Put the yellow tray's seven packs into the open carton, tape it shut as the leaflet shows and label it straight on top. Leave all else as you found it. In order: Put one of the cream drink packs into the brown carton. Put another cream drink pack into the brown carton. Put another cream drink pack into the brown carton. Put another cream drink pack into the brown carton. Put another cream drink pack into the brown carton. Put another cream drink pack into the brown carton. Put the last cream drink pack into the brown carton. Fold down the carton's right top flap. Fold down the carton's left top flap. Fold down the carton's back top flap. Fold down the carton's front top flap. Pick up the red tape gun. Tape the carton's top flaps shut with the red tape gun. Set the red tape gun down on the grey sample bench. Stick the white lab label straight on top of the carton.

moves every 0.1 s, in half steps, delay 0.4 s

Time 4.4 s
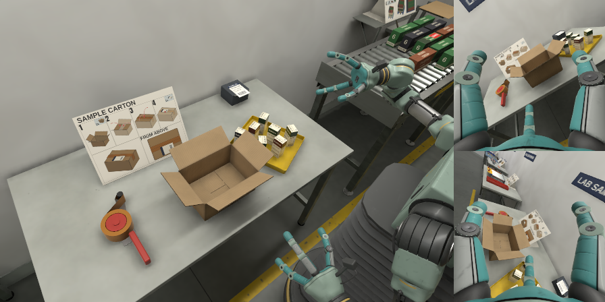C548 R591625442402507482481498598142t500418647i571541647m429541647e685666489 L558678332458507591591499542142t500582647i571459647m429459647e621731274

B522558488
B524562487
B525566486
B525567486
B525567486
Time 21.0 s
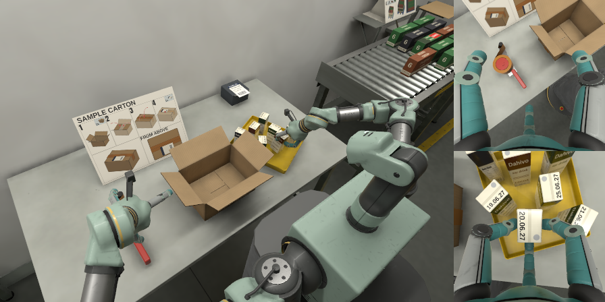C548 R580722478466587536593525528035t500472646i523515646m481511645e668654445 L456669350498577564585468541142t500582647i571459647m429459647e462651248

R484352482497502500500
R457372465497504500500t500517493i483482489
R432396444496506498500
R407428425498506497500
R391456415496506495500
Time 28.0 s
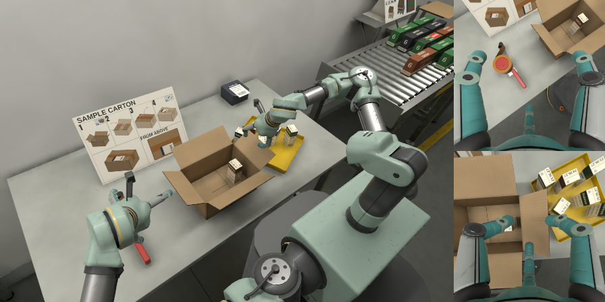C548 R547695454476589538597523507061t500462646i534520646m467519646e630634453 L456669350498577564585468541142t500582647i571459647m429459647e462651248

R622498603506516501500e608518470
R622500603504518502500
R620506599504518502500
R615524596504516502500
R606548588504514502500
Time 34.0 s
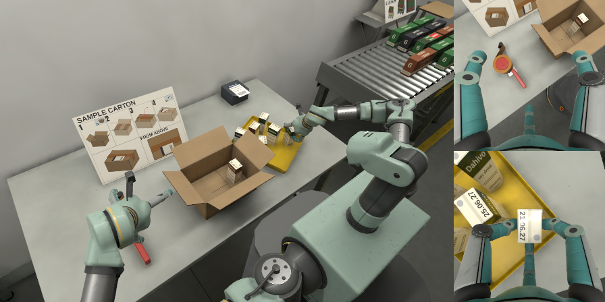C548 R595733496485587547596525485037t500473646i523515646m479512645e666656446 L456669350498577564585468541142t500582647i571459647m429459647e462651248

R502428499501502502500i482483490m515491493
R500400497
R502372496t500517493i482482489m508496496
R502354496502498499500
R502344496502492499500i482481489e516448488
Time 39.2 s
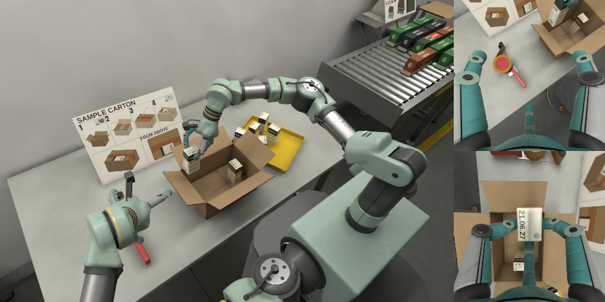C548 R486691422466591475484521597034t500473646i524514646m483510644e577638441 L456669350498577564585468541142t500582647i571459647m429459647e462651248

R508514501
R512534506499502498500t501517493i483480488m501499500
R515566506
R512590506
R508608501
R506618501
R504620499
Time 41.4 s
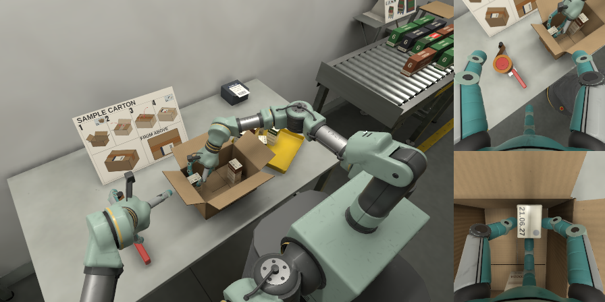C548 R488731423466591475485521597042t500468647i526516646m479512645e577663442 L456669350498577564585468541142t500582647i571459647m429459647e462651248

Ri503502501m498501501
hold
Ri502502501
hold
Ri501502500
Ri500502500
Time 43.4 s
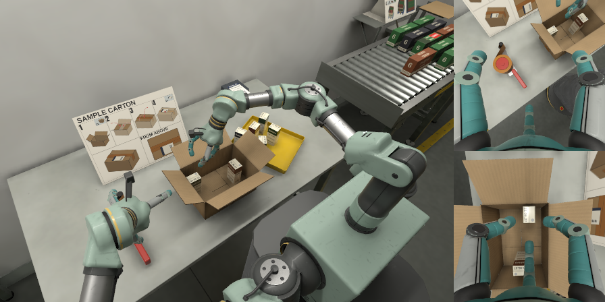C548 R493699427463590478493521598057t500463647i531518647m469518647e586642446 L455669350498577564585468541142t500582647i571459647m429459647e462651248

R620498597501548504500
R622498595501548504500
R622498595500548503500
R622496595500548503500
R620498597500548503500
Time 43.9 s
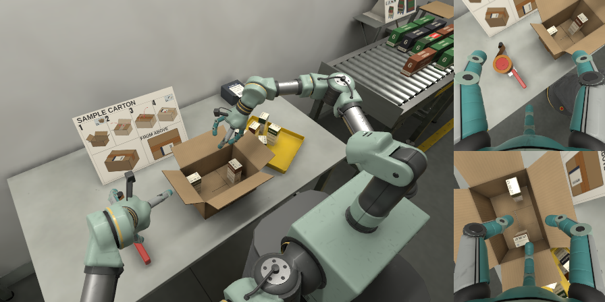C548 R514695446456589490522521595061t500461647i533519647m467519647e611640453 L456669350498577564585468541142t500582647i571459647m429459647e462651248

R620498597500550503500e609506491
R620500597501550504500e606506486
R620498597501550504500
R620498597501548504500
R620498597500548503500
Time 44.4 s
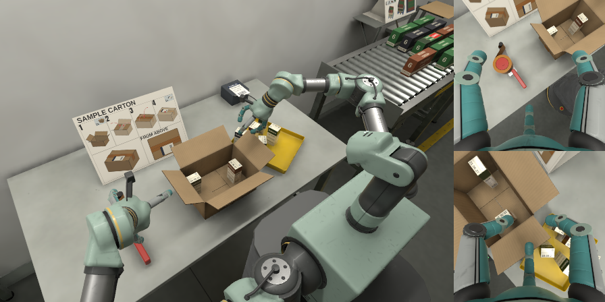C548 R537695465453588505550522583061t500461647i533519647m467519647e635641454 L456669350498577564585468541142t500582647i571459647m429459647e462651248

R619504595500548503500
R615522593500548503500
R607544586501544504500
R587572569500536503500
R562588548501526502500
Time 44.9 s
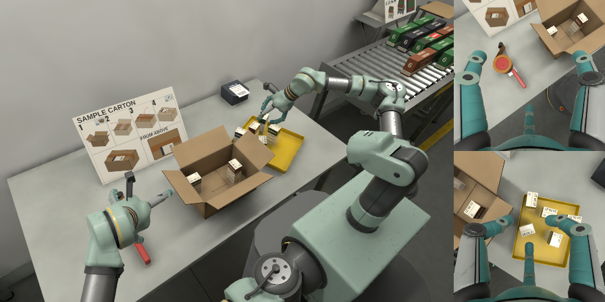C548 R559695484455587520574524563061t500461647i533519647m467519647e653643450 L456669350498577564585468541142t500582647i571459647m429459647e462651248

R536584527
R517568512
R508542504
hold
hold
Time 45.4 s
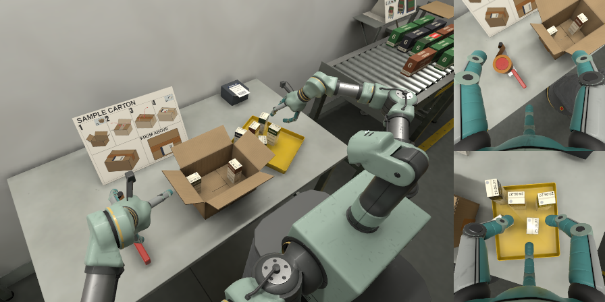C548 R575708497459586529586526545061t500461647i533519647m467519647e662650448 L456669350498577564585468541142t500582647i571459647m429459647e462651248

hold
hold
hold
hold
hold
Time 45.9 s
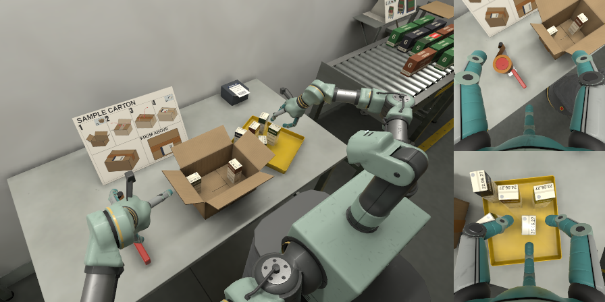C548 R576713497459586530586525544061t500461647i533519647m467519647e662652448 L456669350498577564585468541142t500582647i571459647m429459647e462651248

R499498498
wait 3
R502514499
R502532499
R502558499498502501500e492520506
R502576499e486526505
R502580496e486528505
R502572496501502502500t500501500i499499500m501500500e486528505
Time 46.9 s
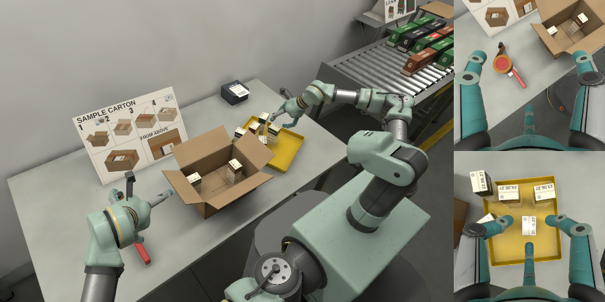C548 R575714497459586530586525544061t500461647i533519647m467519647e662653448 L456669350498577564585468541142t500582647i571459647m429459647e462651248

R502560496t500505499i494496499m506497499
R502548496t500502500i498499500m502499500
R502530499t500506499i493496498m507496498
Rt500499500i501501500m499501500
hold
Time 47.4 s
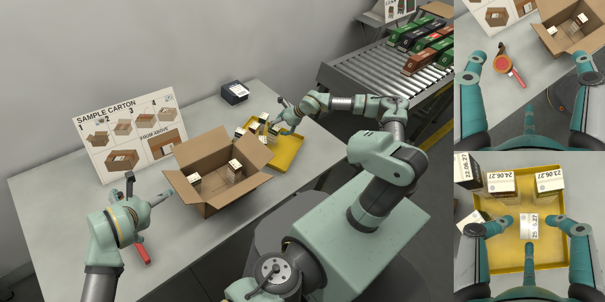C548 R575728497459586530586526543060t500462647i533519647m467519647e660658448 L456669350498577564585468541142t500582647i571459647m429459647e462651248

Rt500503501i498499501m502499501
hold
hold
Rt500506500i496497500m504497500
Rt500506500i495497500m504497500
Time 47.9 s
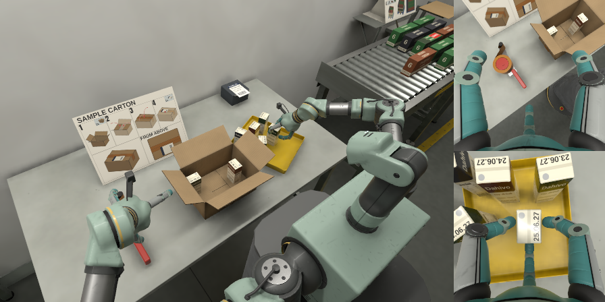C548 R575733497459586531586526543054t500464646i530517646m470518646e659660449 L456669350498577564585468541142t500582647i571459647m429459647e462651248

Rt500501500m504497500
Rt500505498i495497498m504497498
Rt500511496i488493495m512493495
Rt500518493i481489490m519489491
Rt500518493i480487490m520489491
Rt500517493i481486490m518490492
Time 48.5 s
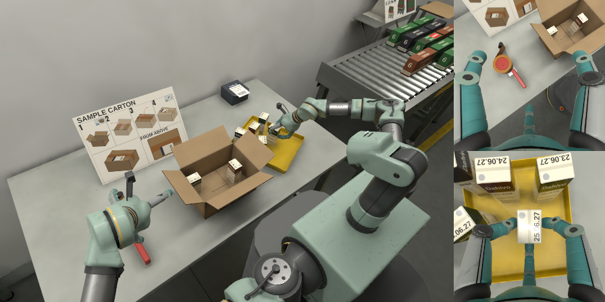C548 R575733497459586531586526543043t500470648i525515647m475515647e659660449 L456669350498577564585468541142t500582647i571459647m429459647e462651248

hold
Ri482485490m516491492
hold
hold
R502480499
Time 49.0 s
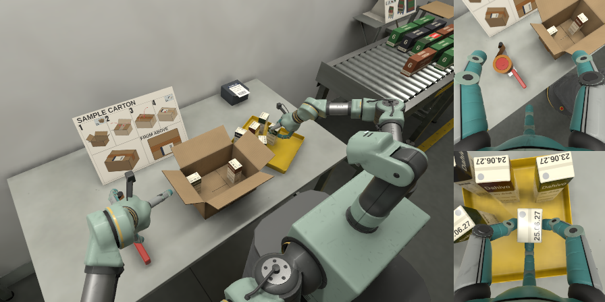C548 R575733497459586531587526543037t500473646i523515646m479513645e659660449 L456669350498577564585468541142t500582647i571459647m429459647e462651248

R502458499
R502424499i482484490m514492493
R502394499
R500366497500498500500t500517493i482483490m512493495
R500350497
R502340496499494498500i483482490
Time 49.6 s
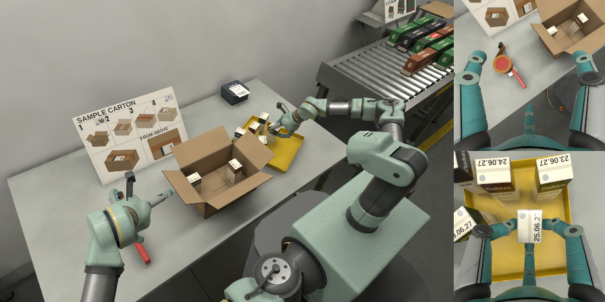C548 R575731497459586531586526543035t500473646i523515646m481511644e660658448 L456669350498577564585468541142t500582647i571459647m429459647e462651248

R499338496500488497500
R489342486500478497500e489436499
R474354472500470497500e472434504
R452382454501462494500
R433414440501456494500i483481489m511494495
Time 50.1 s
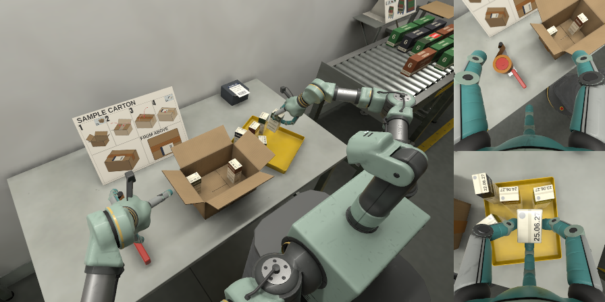C548 R575706497459586530586526544035t500473646i523515646m481511645e662648447 L456669350498577564585468541142t500582647i571459647m429459647e462651248

R422446429499454493500
R414468422499452493500
R409482419499452493500
R408490417501450494500
R408494417501450494500i483481489m509494496
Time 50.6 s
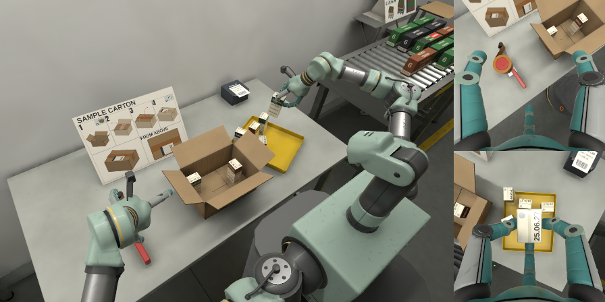C548 R568682491456587521575523562035t500473647i524514646m481512645e656638448 L456669350498577564585468541142t500582647i571459647m429459647e462651248

R408496417501450494500
R408496417499452493500
R408496417499452493500
R408496417499452493500
R408496417499452496500t501517493m508495497
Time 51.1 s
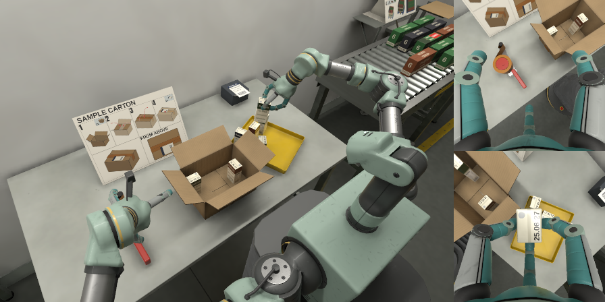C548 R550680475456589507553520583035t500472647i524514646m481512645e642634451 L456669350498577564585468541142t500582647i571459647m429459647e462651248

R407498415499450496500e391486496
R405502414499450496500
R400512410501452494500
R399524409501454494500
R403538413501458494500t501517493m507495497
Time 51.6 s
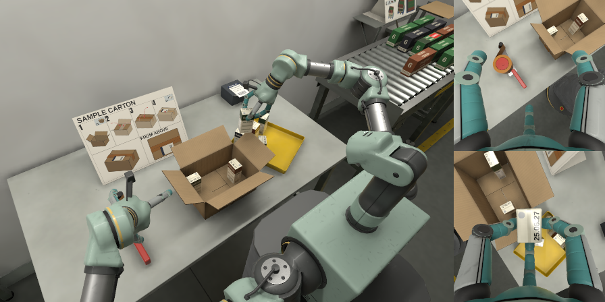C548 R532680460460591493525518595036t500472647i524514646m481512645e624632453 L456669350498577564585468541142t500582647i571459647m429459647e462651248

R413546421499466496500
R434544437499474498500
R454536454500484500500
R475522474t501517493m506495498
R489510486
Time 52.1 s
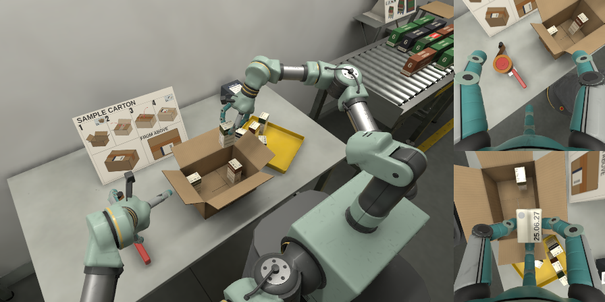C548 R513684443468593482496518598036t500472647i524514646m481512645e601632449 L455669350498577564585468541142t500582647i571459647m429459647e462651248

hold
hold
hold
hold
hold
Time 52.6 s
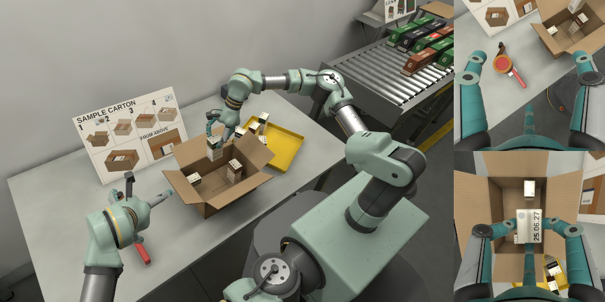C548 R505690436471593479487518598036t500472647i524514646m481511645e594635448 L456669350498577564585468541142t500582647i571459647m429459647e462651248

hold
R506496501
hold
R507496499
Rt501518493m505496498
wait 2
R503514500
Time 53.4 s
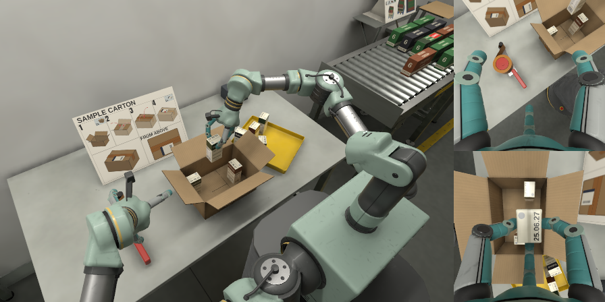C548 R505691436471593479487518598036t500472647i524514646m481511645e594635448 L456669350498577564585468541142t500582647i571459647m429459647e462651248

R503536500
R503568500499498498500
R503592500
R503612500
R503622500
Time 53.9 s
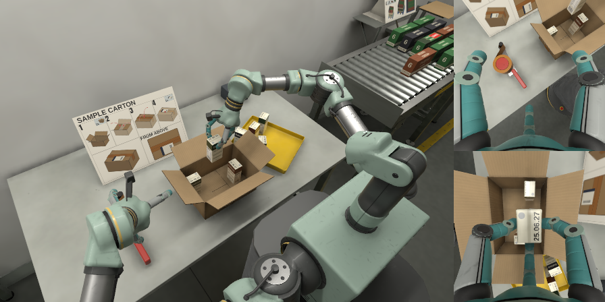C548 R505692436470593479487518598036t500472647i524514646m481511645e594636448 L456669350498577564585468541142t500582647i571459647m429459647e462651248

R504622499
R504618499
R504600499
R504584499
R503564498
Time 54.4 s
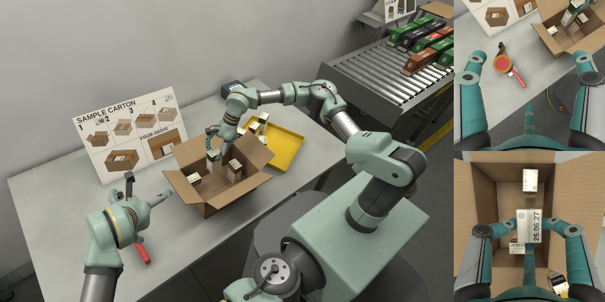C548 R505713436472593478486518597036t500472647i524514646m481511646e592648450 L456669350498577564585468541142t500582647i571459647m429459647e462651248

R503550498t501513495i487485492m504497498
R502532499t500505498i495495498m501499499
Rt500499500i501500500m499500500
Rt500498500i502501500m498501500
Rt500497500i503501500m497502500
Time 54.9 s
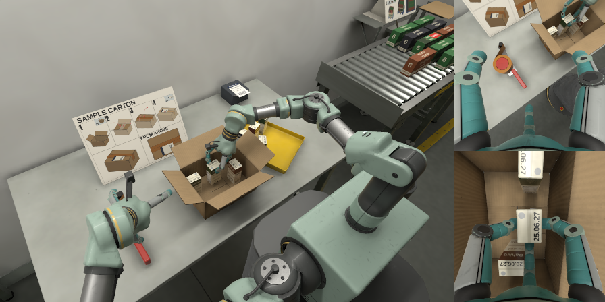C548 R505730436472593478486518597036t500472647i524514646m481512646e591659449 L456669350498577564585468541142t500582647i571459647m429459647e462651248

Rt500496500i504502500m496502500
Rt500496500i505502500m491504501
Rt500498500i505502500m491505501
Ri505503500m491504501
Ri505503500m493503501
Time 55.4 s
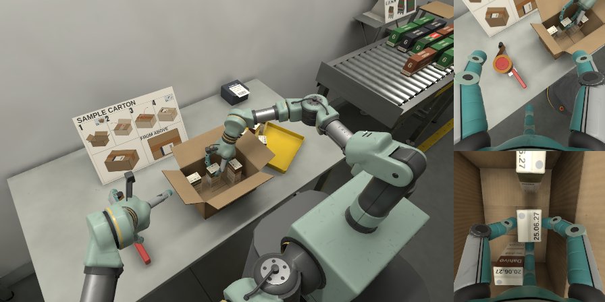C548 R505732436471593478486518597043t500468647i526515647m478513645e591660449 L456669350498577564585468541142t500582647i571459647m429459647e462651248

hold
Ri504503500
hold
Rm500499500
Ri504503501m501498500
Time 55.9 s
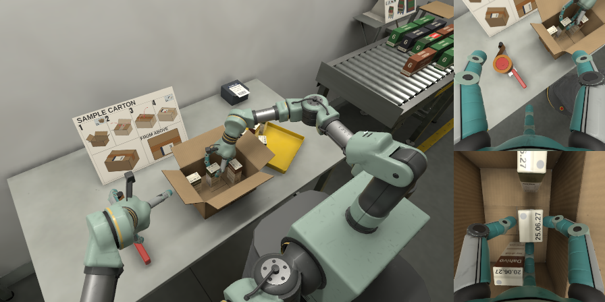C548 R505732436471593478486518597055t500466647i530516646m467519647e591660449 L456669350498577564585468541142t500582647i571459647m429459647e462651248

Rm502498500
hold
R503494500i503503501m502498500
R503480500i502503500m502498499
R501460502500502500500
R501428502i501503500
R501400502m501499500
R502372499500502500500i499500500
R507358502500504500500i497498500
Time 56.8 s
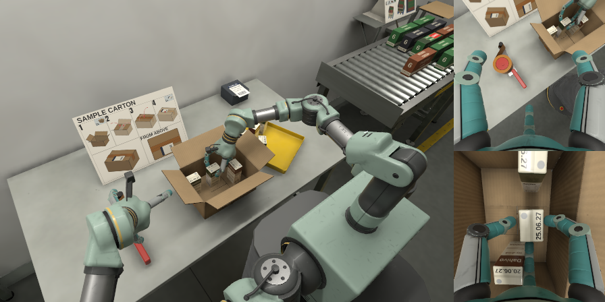C548 R505730436471593479486518597054t500466647i532518647m470517646e591659449 L456669350498577564585468541142t500582647i571459647m429459647e462651248

R522358521500510500500i497497500m500500501
R538370546500518503500t500495500i502500500m495503501
R560400575499530506500t500487500i510505500m488507500
R579432598499538508500
R590462613499544508500
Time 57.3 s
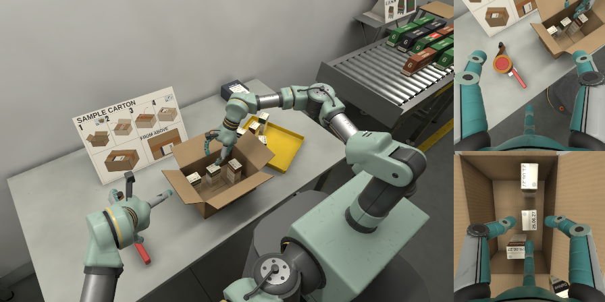C548 R506708437471593480488518598052t500466647i530518647m471516646e593646450 L456669350498577564585468541142t500582647i571459647m429459647e462651248

R595482619500546510500
R595492619500548510500m499501500
R595496619500548510500
R595496619500548510500
R596498621500548510500
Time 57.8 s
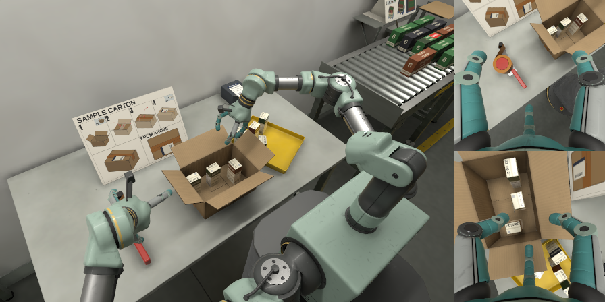C548 R519695455462592487510518598076t500454647i540523647m460523647e611640453 L456669350498577564585468541142t500582647i571459647m429459647e462651248

R596498621500548510500
R596498621500548510500e573512496
R596498621500548510500e560508496
R595498619500546510500
R595500619500546510500
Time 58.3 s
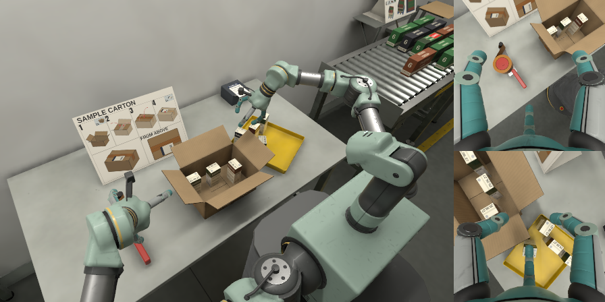C548 R536695478454589500539520590077t500453647i540523647m460523647e630643455 L456669350498577564585468541142t500582647i571459647m429459647e462651248

R595504619500546510500
R589524615500546510500
R585550606499544508500
R565576581499534506500
R547590557501524504500
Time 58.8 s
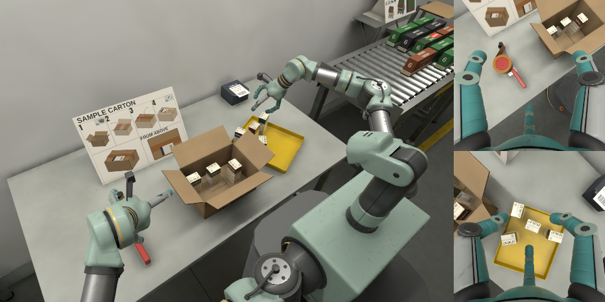C548 R555695504451585516565524572077t500453647i540523647m460523647e641645454 L456669350498577564585468541142t500582647i571459647m429459647e462651248

R526584530
R513568513
R507542502
hold
hold
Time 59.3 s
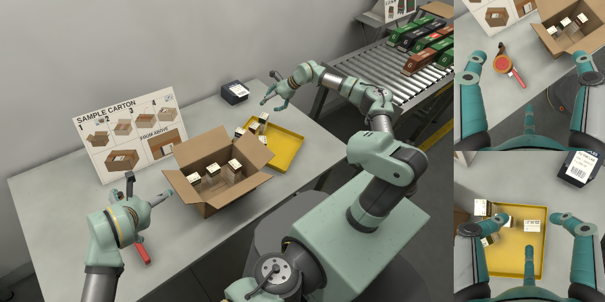C548 R565708517451584524576527559077t500453647i540523647m460523647e644653453 L456669350498577564585468541142t500582647i571459647m429459647e462651248

hold
R502500499
hold
hold
R500514497
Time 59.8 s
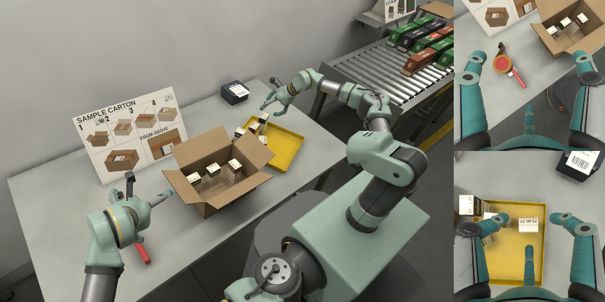C548 R566713518451584525577527558077t500453647i540523647m460523647e645656453 L456669350498577564585468541142t500582647i571459647m429459647e462651248

R500532497
R500560497
R499578498
R499582498498500501500
R499574498t500501500
R500560497t500505499i494496499m506497499
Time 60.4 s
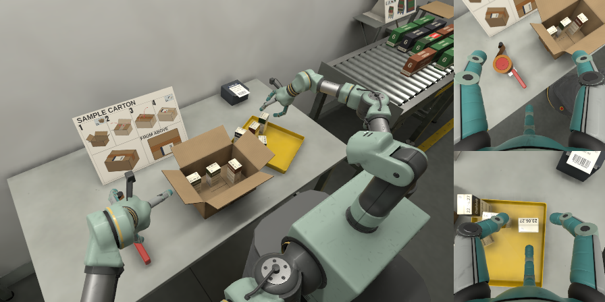C548 R565716518451584525577527558077t500453647i540523647m460523647e644658454 L456669350498577564585468541142t500582647i571459647m429459647e462651248

R500548497t500502500i498499500m502499500
R500532497t500506499i492495499m508495499
Rt500499500i501501500m499500500
Rt500499500
Rt500503500i497498500m503499500
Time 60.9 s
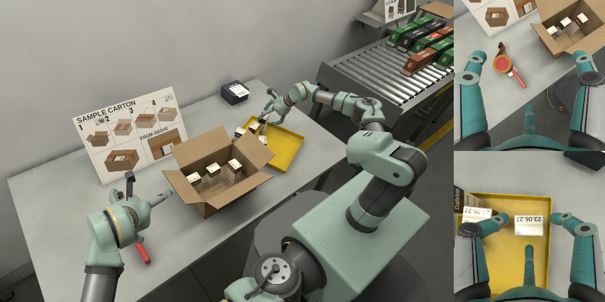C548 R565731518451584525577528558072t500456646i538522647m462522646e642665453 L456669350498577564585468541142t500582647i571459647m429459647e462651248

hold
Ri496497500m504498500
Rt500504500i496498500m504498500
Rt500504500i499500500m503498500
Rt500499500i501500500m504498500
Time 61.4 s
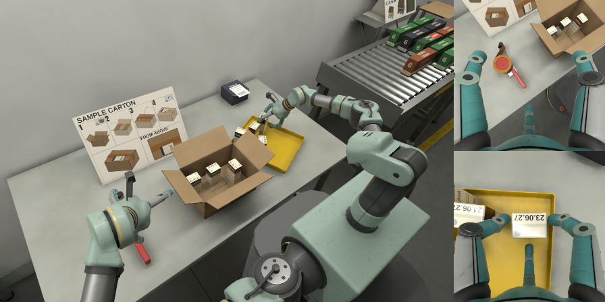C548 R565734518451584525577528558066t500458646i535521646m464520646e641667453 L456669350498577564585468541142t500582647i571459647m429459647e462651248

Ri501500500m503498500
Rm503498500
Rm503498500
Rm503498500
Rm503498500
Rm503498500
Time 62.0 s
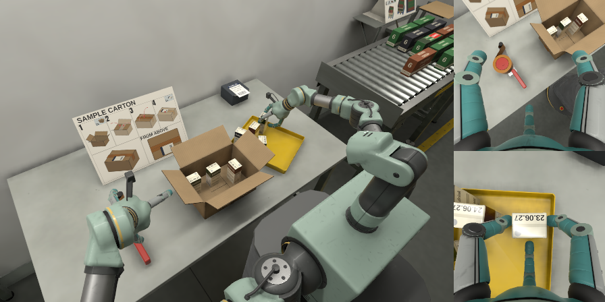C548 R565734518451584525577528558058t500460646i533519647m472516646e641667453 L456669350498577564585468541142t500582647i571459647m429459647e462651248

Rm503498500
Rm503498500
Rm503498500
Rm503498500
Rm503498500
Rm503498500
Rm503498500
Rm503498500
Rm503498500
Rm503498500
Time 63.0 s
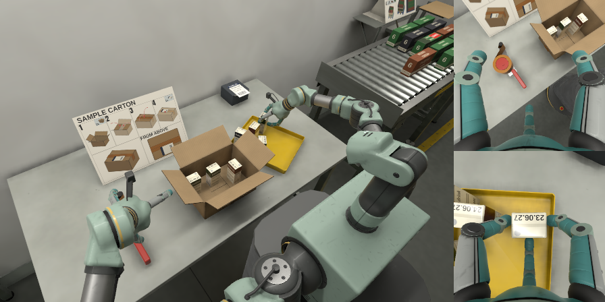C548 R565734518451584525577528558052t500460646i533519647m480511646e641667453 L456669350498577564585468541142t500582647i571459647m429459647e462651248

Ri499500500m500501500
Rt500506499i492496498m506497497
hold
Rt500506499i492495498m507496497
Rt500506499i492494498m507496497
Rt500507499i491494498m508495497
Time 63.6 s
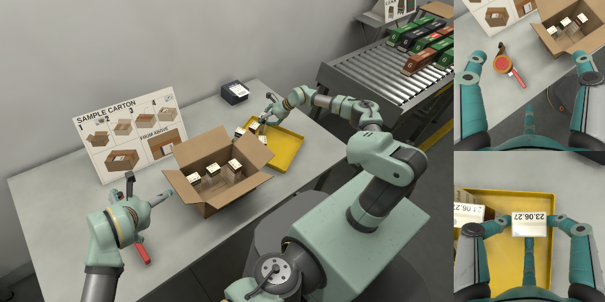C548 R565734518451584525577528558047t500462646i531519646m483510646e641667453 L456669350498577564585468541142t500582647i571459647m429459647e462651248

Rt500508498i491493497m509495496
Rt500509498i489493497m510495496
Rt500510498i488492496m510494495
Ri487491496m511494495
Rt500511497i486490495m512493494
Rt500512497i485489495
Rt500513496i485489494m513493492
R500496497t500514496i484488494m514493492
R499496498t500515496i483487493m515492492
Rt500516495i482486492
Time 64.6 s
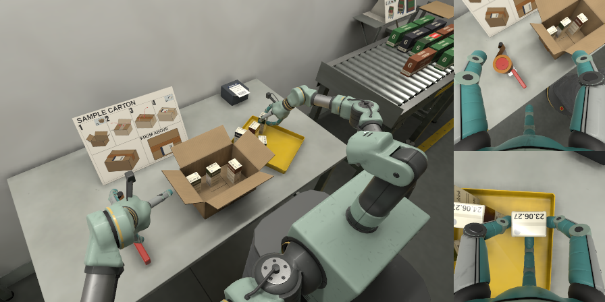C548 R565734518451584525577528558043t500463646i530518646m486508645e641667453 L456669350498577564585468541142t500582647i571459647m429459647e462651248

hold
hold
R500480497
R500462497
R502430499
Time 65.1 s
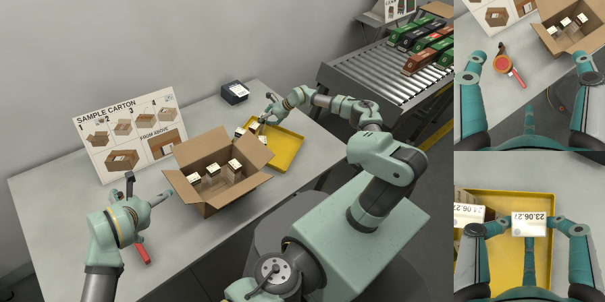C548 R565734518451584525577528558042t500463646i530518646m487508645e641667453 L456669350498577564585468541142t500582647i571459647m429459647e462651248

R503402498501500502500i482485492m510494494
R502376496
R504358495
R502346496503496500500t500516495i483484492
R502342496502492499500
